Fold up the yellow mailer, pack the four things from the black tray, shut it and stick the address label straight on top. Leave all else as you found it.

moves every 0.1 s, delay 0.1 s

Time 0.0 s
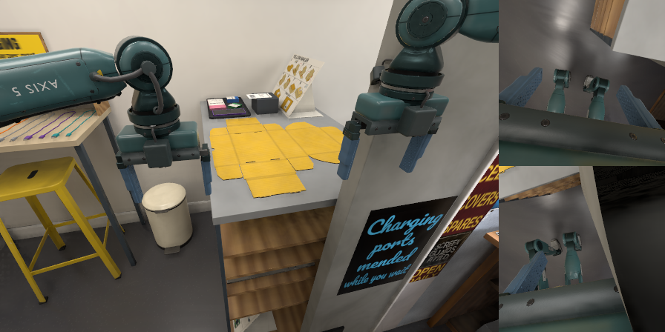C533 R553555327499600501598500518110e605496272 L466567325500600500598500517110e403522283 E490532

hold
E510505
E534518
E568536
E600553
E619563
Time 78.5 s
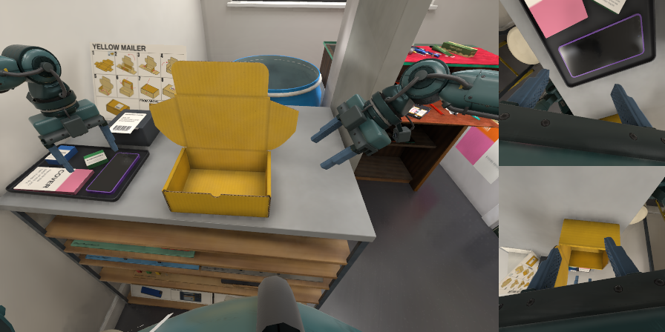C544 R538580345438577513510525404064e615529277 L402590349504600498562499578092e378526278 E506543

R500496500494512509500 L452507504498473496500
R500497500494512509500 L453508504498474497500
R499496500494512510500 L453509504498475497500
R499496500494512510500 L457512503498476497500
R500496501494512509500 L470520502499483498500
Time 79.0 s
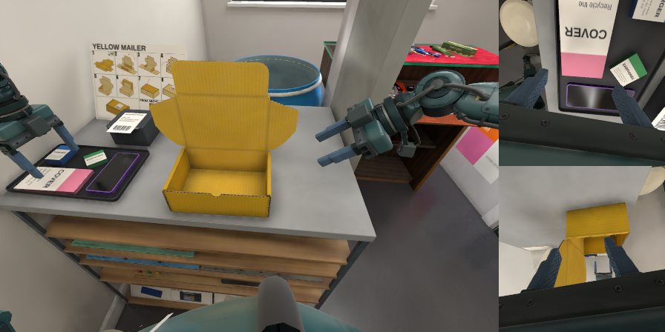C544 R537578345429567520485514402064e619532272 L377594351512599498519500598095e376531277 E506543

R500496500494512509500 L485527501500492499500
R500496500495512509500 L495521501
R500496500495511509500
R500498500497507506500
hold
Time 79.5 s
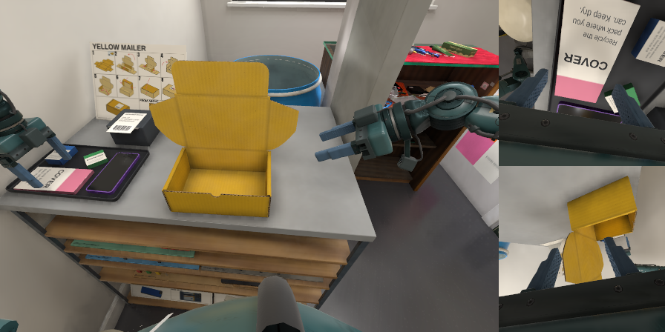C544 R537576345424558530464501407064e622534268 L371603351514599499508500600095e377535279 E506543

L499500500500499500500
R500500500
hold
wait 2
R500499499 L500500499
R500498498 L500499498
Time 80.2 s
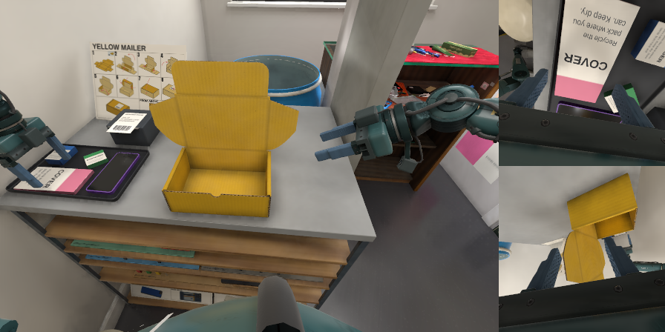C544 R537576345424557530464501407064e622534267 L371603351514599499507500600095e377535279 E506543

hold
R500500499 L500499499
R500500499
hold
L500500500500500500480
L498501505498501504500
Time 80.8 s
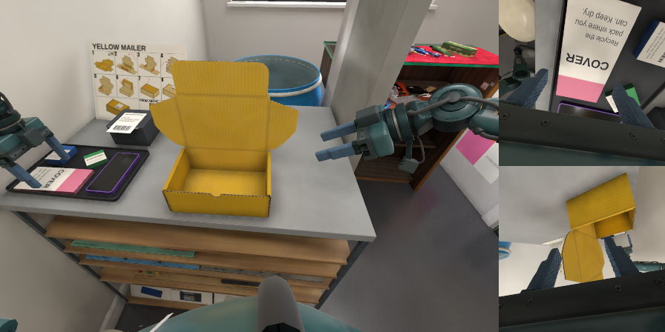C544 R537575344424557530464501407064e623534267 L371602351514599499507500600095e377535278 E506543

L496503512495501511500
L494505517493502516500
L493506518492502517500
L495510514494501513500
L497516508497500508500
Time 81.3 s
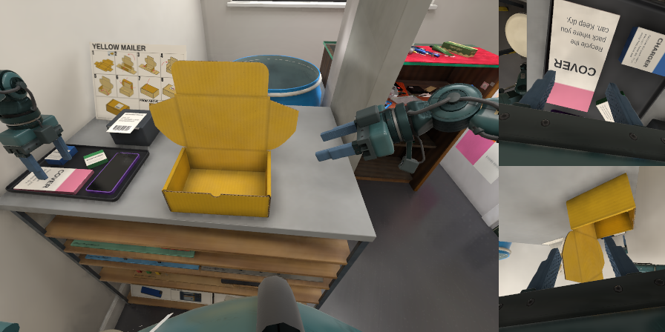C544 R537576344424558530464501407064e622534267 L369604356496599490508510599075e385535289 E506543

L498518503499500503500
L499515501
L501511501
L500510500500500500494
L500511501
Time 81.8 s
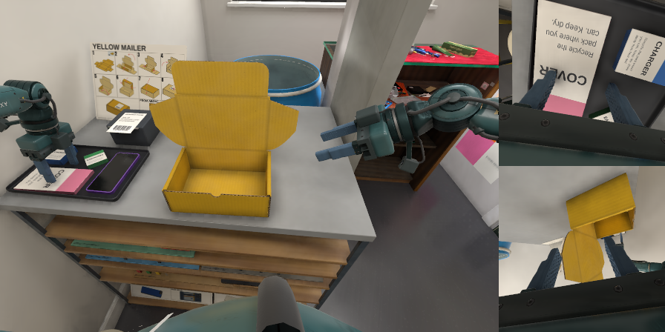C544 R537575344424557530464501407064e622534267 L368611359489599487508514599074e390539294 E506543

R499501502499500500500 L500511501497500500492
L500511502
L500511503498500501494
L499511504497500501500
L499511504
